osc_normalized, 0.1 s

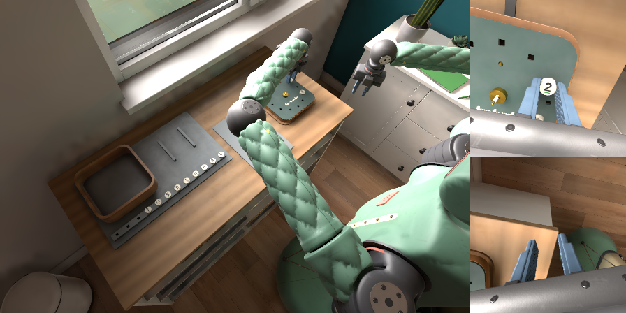R 455 -512 90, 0 0 -100, -94 -34 0, 30. L 731 -396 54, 0 0 -100, -10 -99 0, 23. Base. Camera 302 453 968, 32 -36 -88, -73 -69 1

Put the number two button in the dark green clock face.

[0.000, 0.000, 0.000, 0.000, 0.000, 0.000, 0.45, -0.001, -0.002, -0.034, 0.000, 0.000, 0.000, 1.00, 0.000, 0.000, 0.000]
